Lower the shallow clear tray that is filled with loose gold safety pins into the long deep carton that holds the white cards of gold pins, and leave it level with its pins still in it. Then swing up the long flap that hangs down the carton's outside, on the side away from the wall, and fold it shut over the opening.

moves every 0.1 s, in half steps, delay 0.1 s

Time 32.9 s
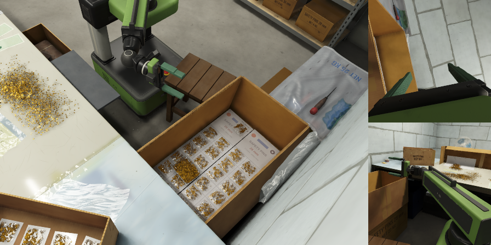C558 R512712427583495444496400503110e457715490

R500574500e500562500
R500574500e500564500
R500574500e500564500
R500572500e500564500
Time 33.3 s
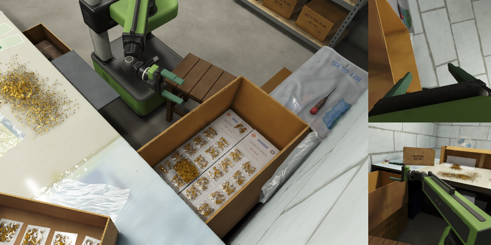C558 R512722427583496444496400502110e457725490

R500570500e500564500
R500570500e500564500
R500570500e500564500
R500570500e500564500
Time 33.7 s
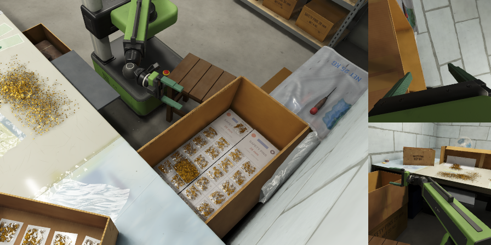C558 R512732427583496444497400502110e457735490

R500570500e500564500
R500570500e500564500
R502570500e500564500
R502566500e500564500
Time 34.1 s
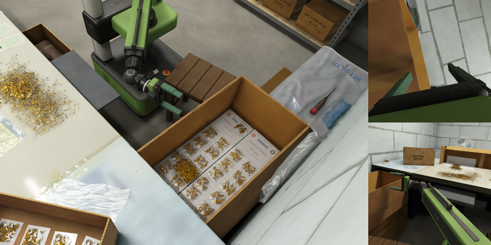C558 R512742427583496444497400502110e457745490

R502566500e500564500
R500566500e500564500
R500570500e500564500
R500570500e500564500
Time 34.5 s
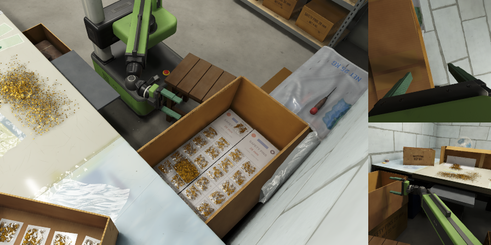C558 R512752427583496444497400502110e457755490

R500570500e500564500
R500570498e500564500
R500570500e500564500
R500570500e500564500
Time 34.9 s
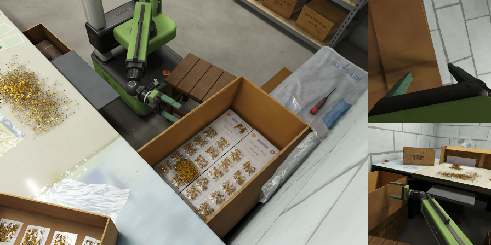C558 R512762427583496444497400502110e457765490

R500568500e500564500
R500566500e500564500
R500566500e500564500
R500566500e500564500
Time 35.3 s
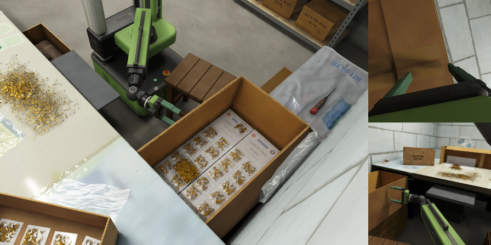C558 R512772427583496444497400502110e457775490

R500564500e500564500
R500558500e500564500
R500548500e500554500
R500536500500500498500e500542500
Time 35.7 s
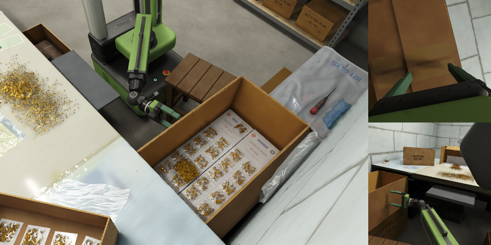C558 R512781427583495444496400503110e457785490

R500524500e500526500
hold
hold
hold
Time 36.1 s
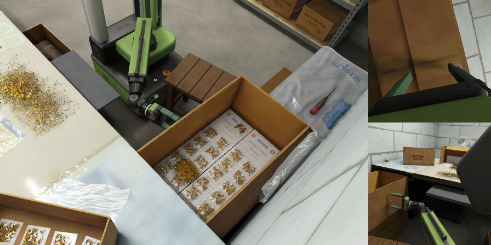C558 R512786427583494444495400503110e457790490

hold
R501500498
R505498495500502500500
R508498490500504500500
R510498490500506500500
